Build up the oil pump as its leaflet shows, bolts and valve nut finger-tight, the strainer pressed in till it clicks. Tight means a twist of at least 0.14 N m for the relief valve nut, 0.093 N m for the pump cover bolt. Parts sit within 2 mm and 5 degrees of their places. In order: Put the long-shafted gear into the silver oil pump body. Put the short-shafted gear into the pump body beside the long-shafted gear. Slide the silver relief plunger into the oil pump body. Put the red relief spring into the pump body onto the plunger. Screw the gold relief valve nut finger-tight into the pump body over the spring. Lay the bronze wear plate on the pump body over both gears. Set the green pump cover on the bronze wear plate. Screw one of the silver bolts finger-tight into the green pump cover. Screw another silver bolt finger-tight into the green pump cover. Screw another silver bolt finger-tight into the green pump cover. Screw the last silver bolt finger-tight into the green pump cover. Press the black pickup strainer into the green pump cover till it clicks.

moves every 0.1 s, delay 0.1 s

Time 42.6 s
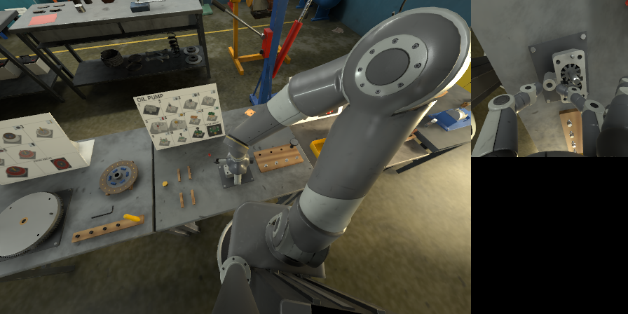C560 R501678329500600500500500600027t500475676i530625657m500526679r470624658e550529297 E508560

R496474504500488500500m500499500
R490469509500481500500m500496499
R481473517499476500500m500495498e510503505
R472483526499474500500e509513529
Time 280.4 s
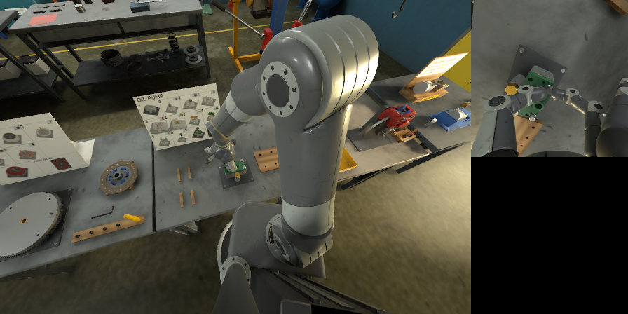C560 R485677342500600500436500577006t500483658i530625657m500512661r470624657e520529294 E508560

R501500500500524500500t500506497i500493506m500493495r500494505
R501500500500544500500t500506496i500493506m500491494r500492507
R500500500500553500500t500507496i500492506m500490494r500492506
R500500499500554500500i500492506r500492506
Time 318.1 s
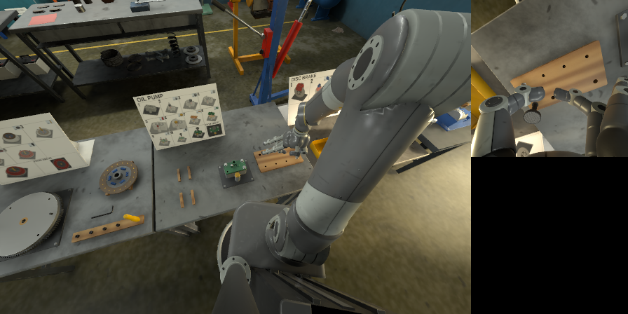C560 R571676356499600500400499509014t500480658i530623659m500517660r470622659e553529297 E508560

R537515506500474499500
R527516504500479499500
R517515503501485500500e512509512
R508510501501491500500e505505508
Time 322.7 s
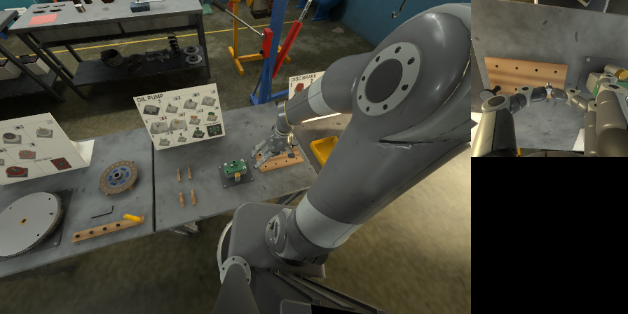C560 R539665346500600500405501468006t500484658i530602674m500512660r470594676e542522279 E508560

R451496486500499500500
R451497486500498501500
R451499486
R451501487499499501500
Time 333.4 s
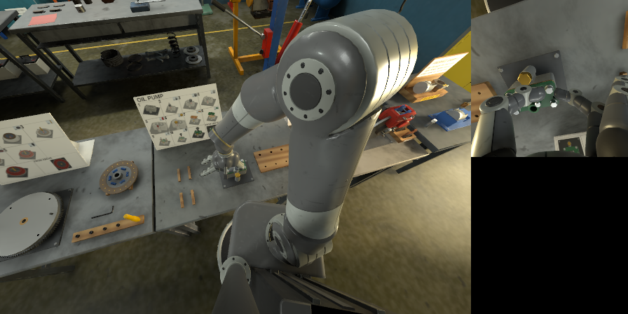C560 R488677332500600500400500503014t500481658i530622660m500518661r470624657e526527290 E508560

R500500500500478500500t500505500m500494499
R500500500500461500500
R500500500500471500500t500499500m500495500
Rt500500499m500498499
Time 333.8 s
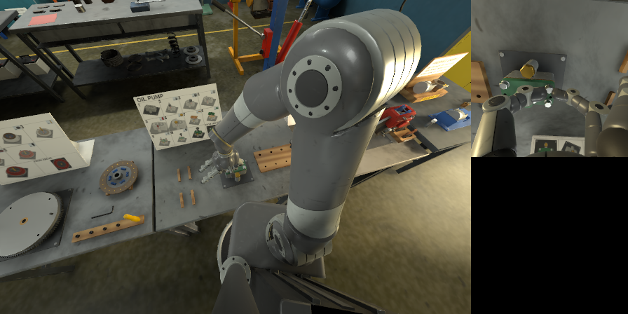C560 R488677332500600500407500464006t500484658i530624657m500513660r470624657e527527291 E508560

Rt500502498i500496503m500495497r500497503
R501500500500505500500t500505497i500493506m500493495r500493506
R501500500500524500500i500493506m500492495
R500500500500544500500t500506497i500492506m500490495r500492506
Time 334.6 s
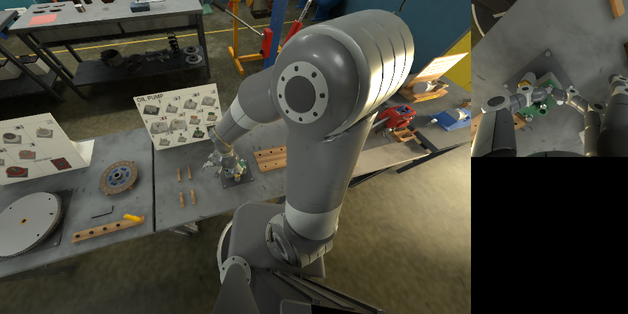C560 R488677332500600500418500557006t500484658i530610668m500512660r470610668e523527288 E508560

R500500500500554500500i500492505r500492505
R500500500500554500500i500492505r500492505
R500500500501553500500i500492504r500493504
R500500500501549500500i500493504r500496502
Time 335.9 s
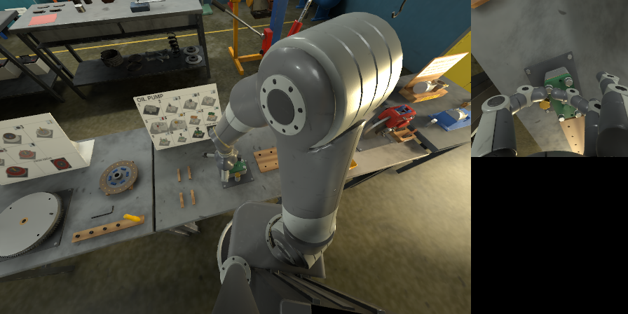C560 R488677332500600500499500600007t500483658i530596676m500513661r470597676e520526286 E508560

R500500500500447500500m500504500
R500500500500446500500i500513493r500513493
R500500500500447500500i500521487r500517490
R500500500500447500500i500520487r500516490
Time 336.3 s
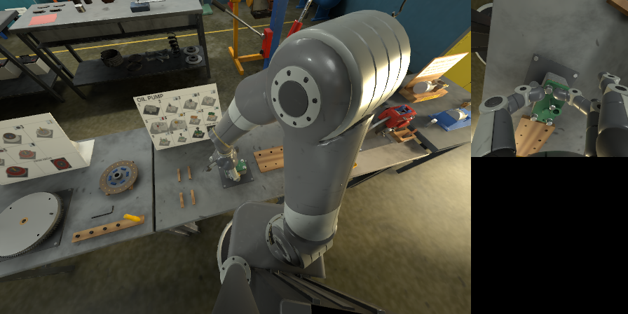C560 R488677332500600500425500567014t500480658i530606671m500517661r470607671e523526288 E508560

R500500499500446500500i500517488r500513491
R501500499499450500500i500511491r500512490
R501500500499470500500r500509492
R500500501500491500500i500504497
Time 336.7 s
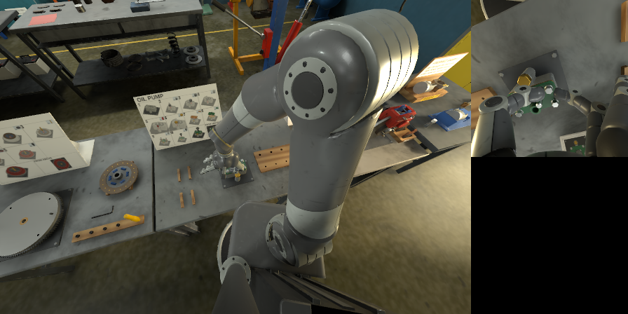C560 R488677332500600500400500504014t500480658i530622659m500517661r470620661e526527290 E508560

Rr500505496
Rr500505496
R500500500500497500500t500505500m500495499r500506495
R500500500500477500500m500494499e501500500
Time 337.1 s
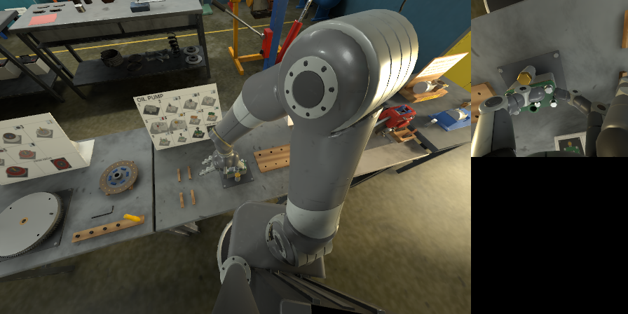C560 R488677332500600500400500502013t500480658i530625657m500517661r470623659e526527290 E508560

R501500499500460500500t500505500
R501500499500471500500t500499500m500495500
R500500500t500500499m500498499
Rt500502498i500497502m500495497r500498501
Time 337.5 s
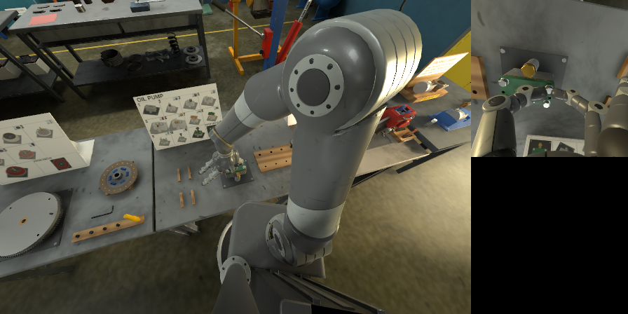C560 R488677332500600500407500463006t500483658i530624657m500512661r470624658e528527291 E508560

R500500501500505500500t500505497i500493506m500492495r500494505
R501500501500524500500i500493506m500491495r500491508
R500500501500544500500t500506497i500492506m500490494r500492506
R500500500500553500500i500492506r500494504
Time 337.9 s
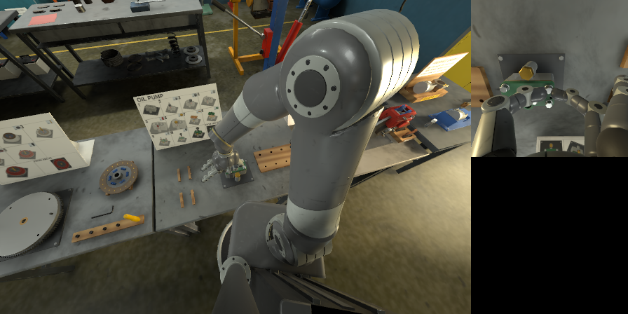C560 R488677332500600500400500498006t500483658i530617663m500512660r470614666e526527290 E508560

R500500500500554500500i500492506r500495504
R501500500500553500500i500492505r500493504
R501500500500553500500i500492505r500493504
R500500500500554500500i500492505r500495503
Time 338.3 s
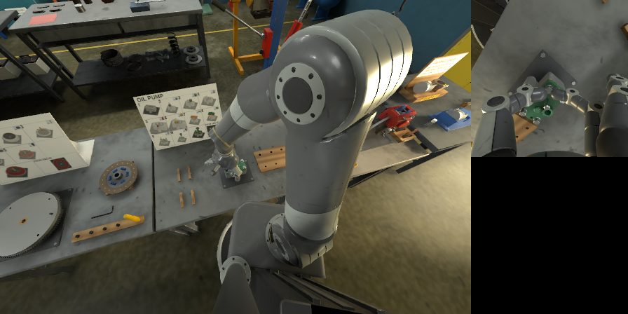C560 R488677332500600500431500573006t500483658i530607670m500512660r470606671e523527288 E508560

R500500500500554500500i500492505r500494503
R500500500501553500500
R500500500501549500500
R500500500500530500500i500499500r500495502
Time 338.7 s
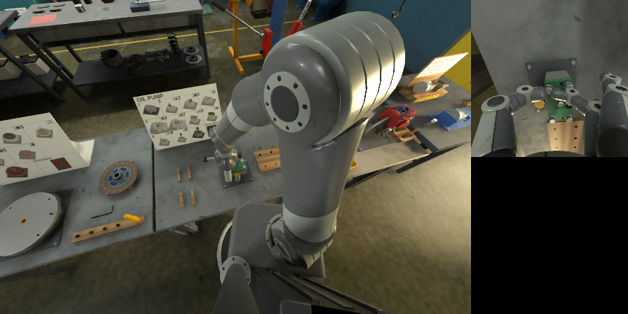C560 R488677332500600500506500600006t500483658i530600675m500512660r470600674e520526286 E508560

R499499500500510500500
Ri500499500r500495502
Ri500497501
Rt500505498i500498501m500492496
Rt500502499i500501500m500497499r500501500
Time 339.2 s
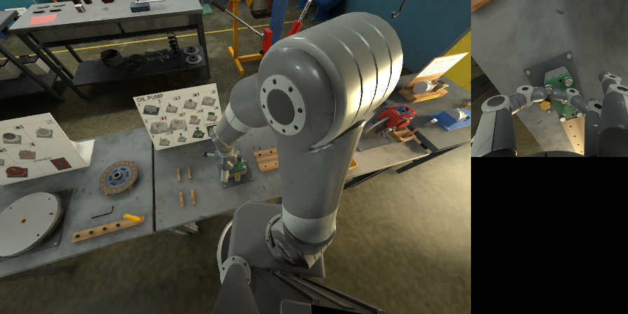C560 R488677332500600500515500599006t500483658i530597675m500512660r470595676e519526285 E508560

R499500500500495500500t500499500m500501500r500502499
R499500500500475500500t500497500m500502500
R500500500500455500500t500496500m500504500
R500500500500447500500
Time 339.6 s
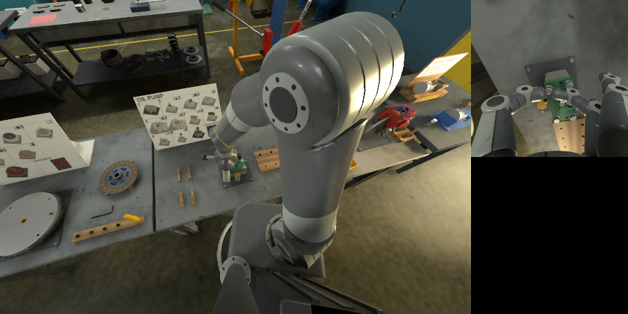C560 R488677332500600500479500598009t500482658i530600675m500514661r470597675e521526286 E508560

R500500500500446500500i500512492m500504500r500513493
R500500500500447500500i500518488r500520488
R500500500500447500500i500519487r500520488
R500500499500446500500i500514489r500515490
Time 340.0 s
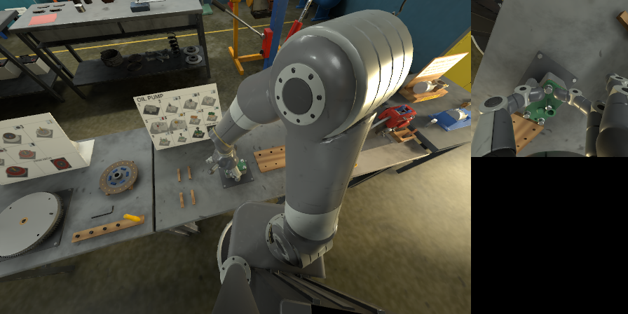C560 R488677332500600500413500550015t500480658i530615665m500518661r470614665e524527289 E508560

R500500499500450500500i500509493r500510492
R501500500500470500500i500506495e501500501
R501500500500491500500t500501500r500504496
Rr500504496
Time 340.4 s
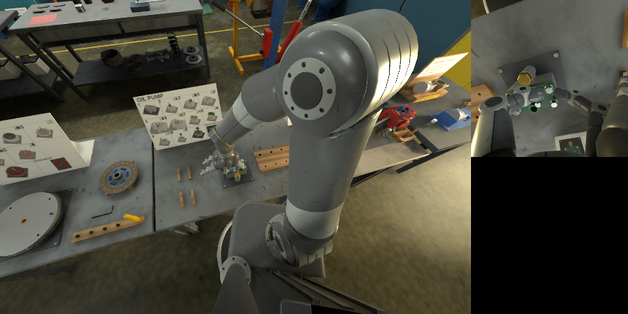C560 R488677332500600500400500503015t500480658i530624658m500518661r470621660e526527290 E508560

hold
R500499500500496500500t500504500m500495499r500503497
R500499500500477500500t500505500m500494499
R500500500500461500500
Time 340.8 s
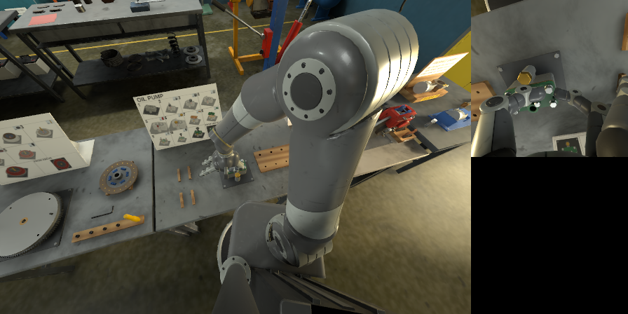C560 R488677332500600500401500488009t500482658i530624657m500515660r470620661e526527290 E508560

R500500500500472500500t500499500m500495500r500504496
R500500500t500499500m500499500
Rt500501498i500498502m500496498r500503497
R501500500500504500500t500504498i500493506m500494496r500499500
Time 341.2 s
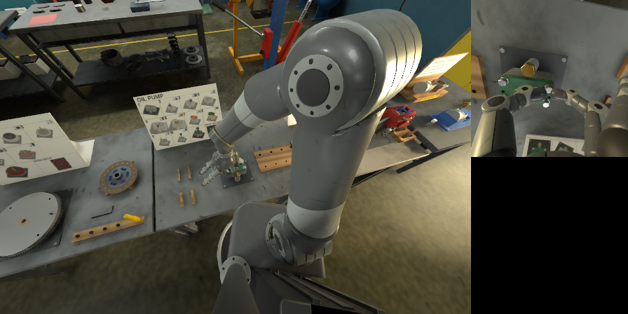C560 R488677332500600500407500464006t500483658i530624657m500512660r470620661e528527291 E508560

R501500500500524500500t500506497m500492495r500496503
R500500500500544500500i500492506m500491495r500494505
R500500500500552500500t500506497i500492506m500490494r500495503
R500500500500554500500i500492506r500497502
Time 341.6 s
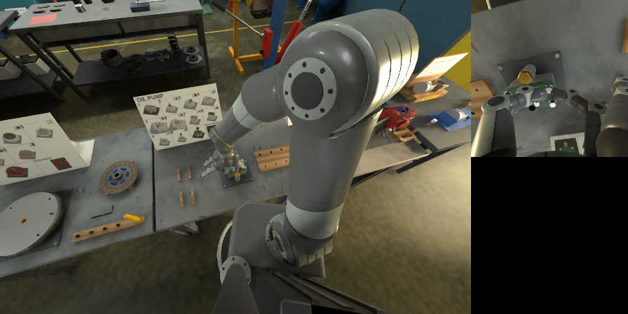C560 R488677332500600500402500519006t500484658i530615664m500512660r470612668e525527289 E508560

R500500500500554500500i500492505r500497502
R500500500500553500500i500492505r500493504
R500500500500553500500i500492505r500494503
R500500500500553500500i500492505
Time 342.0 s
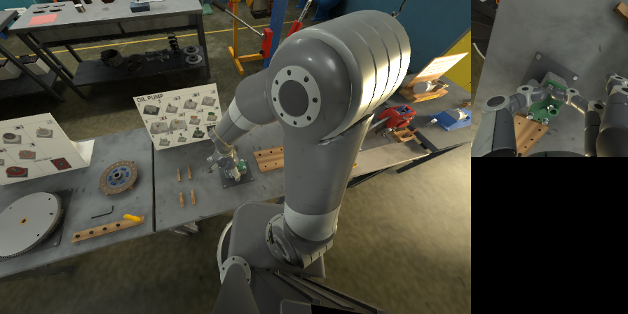C560 R488677332500600500448500586006t500484658i530606671m500512660r470605672e522527287 E508560

R500500500500553500500i500492504r500495502
R500500500500550500500r500493503
R500500500501530500500
R499500500501509500500i500496502r500494503
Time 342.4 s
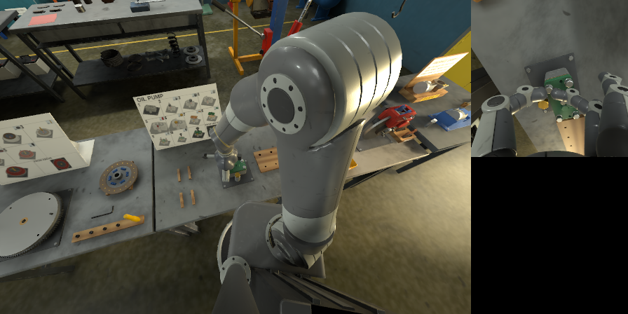C560 R488677332500600500514500599006t500484658i530598675m500512660r470598674e519526285 E508560

R499500500500501500500
hold
Rt500504498i500499500m500492496
Rt500502499i500501499m500497499r500501500
R499500500500495500500t500499500i500502499m500501500r500501499
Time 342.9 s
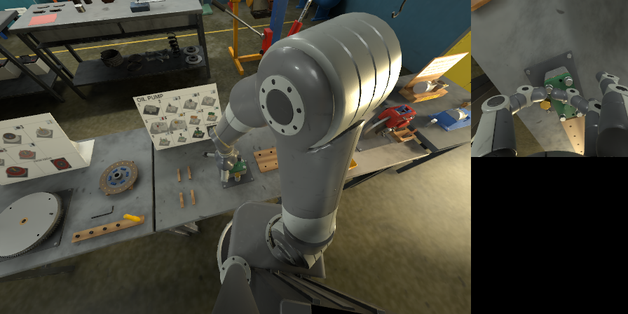C560 R488677332500600500515500599006t500484658i530595676m500513660r470595676e519527285 E508560

R499500500500475500500t500498500m500502500
R500500500500455500500t500496500m500504500
R500500500500447500500
R500500500500446500500t500498500i500512493m500503500r500512494
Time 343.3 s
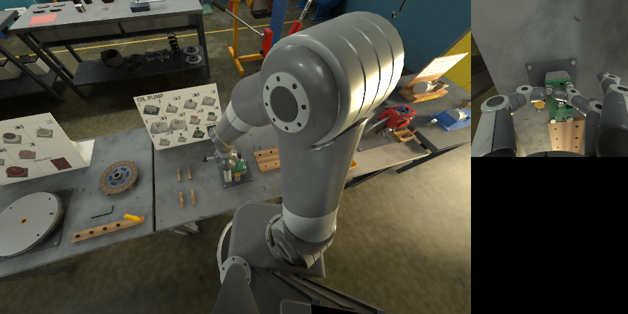C560 R488677332500600500469500595010t500482658i530597675m500515660r470596675e521527287 E508560

R500500500500446500500i500517490r500520489
R500500500500447500500i500516490r500518490
R500500499500447500500i500515490r500515489
R500500499500450500500i500511492r500511491
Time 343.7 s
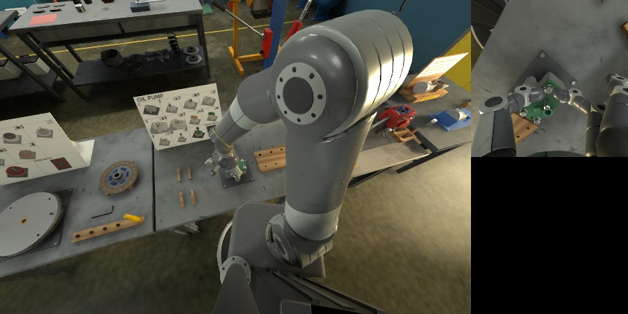C560 R488677332500600500409500540014t500480658i530612666m500517660r470614666e525527289 E508560

R500500500500470500500i500509493r500509493
R501500500500491500500i500506495r500506495
R500500500500499500500
hold
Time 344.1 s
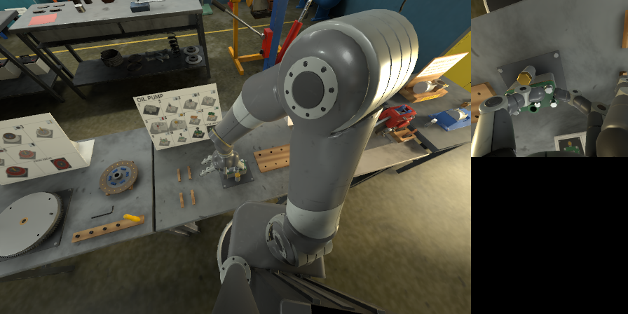C560 R488677332500600500400500504014t500480658i530623658m500517660r470624658e526527290 E508560

R500500500500497500500t500504500m500495500
R501500500500477500500t500505500
R501500500500460500500t500505500m500495500
R500500500499472500500t500504500m500494500e502501502
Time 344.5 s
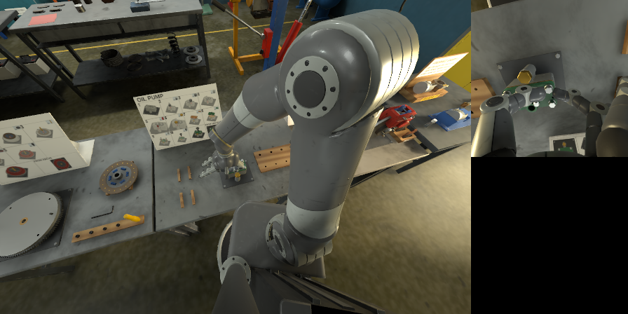C560 R488677332500600500402500479007t500483658i530624657m500513660r470619662e528527291 E508560

R500500500500491500500t500500499m500498499
Rt500501498i500496503m500494496r500503497
R500500500500505500500t500504497i500493506m500491494r500499501
R500500500499524500500t500505497i500493506r500495504
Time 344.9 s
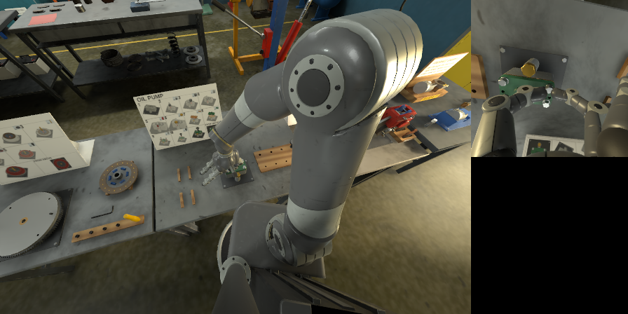C560 R488677332500600500407500464006t500484658i530622659m500512661r470618662e527527291 E508560

R500500500500544500500t500506497i500492506m500489494r500494505
R500500500500553500500i500492506r500493505
R500500500500554500500i500492506r500494504
R500500500500553500500i500492505
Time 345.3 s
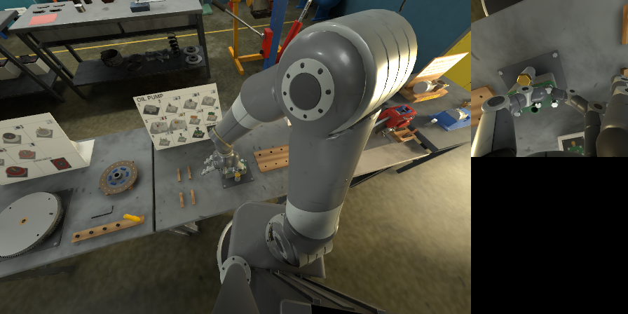C560 R488677332500600500404500530006t500484658i530613666m500512661r470611668e524527289 E508560

R500500500500553500500i500492505
R500500500500554500500i500492505r500502498
R500500500500553500500i500492505
R500500500500553500500
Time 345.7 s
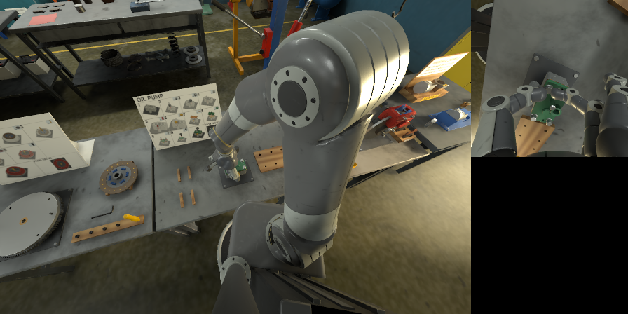C560 R488677332500600500458500591006t500484658i530604672m500512661r470604673e521527287 E508560

R500500500500550500500
R500500500501530500500
R499500500501509500500
R499500500500501500500
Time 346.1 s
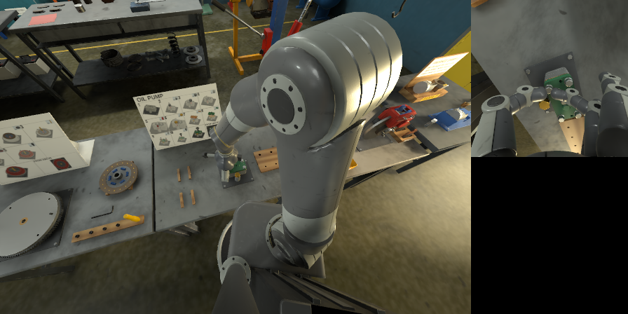C560 R488677332500600500515500599006t500484658i530600675m500512661r470602674e519526285 E508560

hold
Rt500505498m500492496r500505497
Rt500502499m500497498r500502499
R499500500500495500500t500499500m500501500r500501500
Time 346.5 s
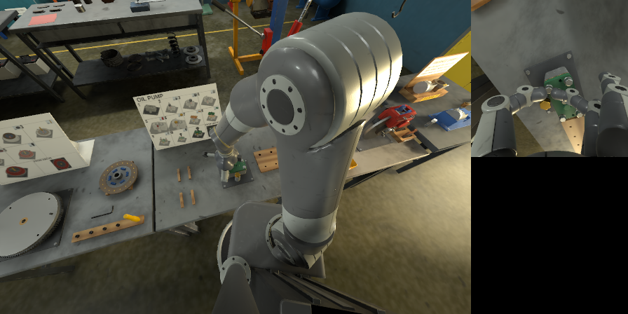C560 R488677332500600500515500599005t500484658i530599675m500512661r470603674e519526285 E508560

R499500500500475500500t500497500m500502500
R500500500500455500500t500496500m500504500
R500500500500447500500m500504500r500499501
R500500500500446500500i500512492m500504500r500511493
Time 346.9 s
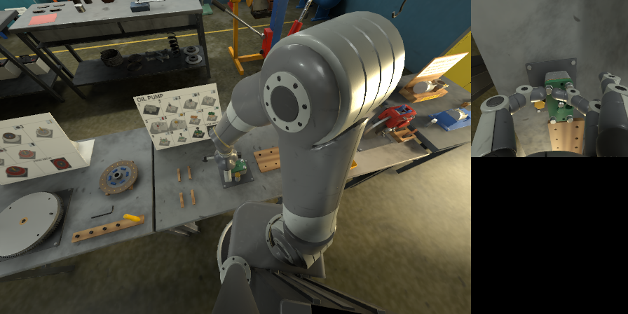C560 R488677332500600500469500595011t500481658i530599675m500515661r470603674e522527287 E508560

R500500500500447500500i500515491r500516489
R500500500500447500500i500516490m500501499r500513491
R500500499500446500500i500514489r500506495
R500500499500450500500i500508493r500505496
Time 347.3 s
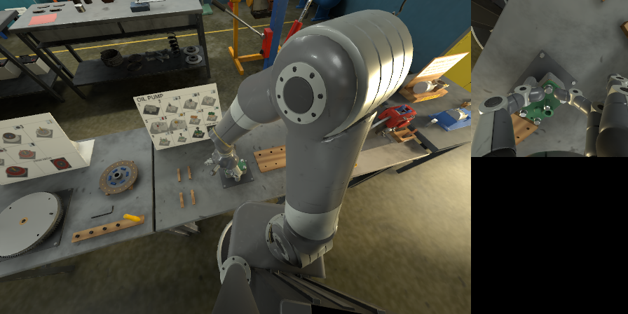C560 R488677332500600500408500540014t500480658i530615665m500518660r470616665e525527290 E508560

R500500500500470500500r500507494
R501500500500491500500t500501500i500509492r500508493
hold
Rr500504496
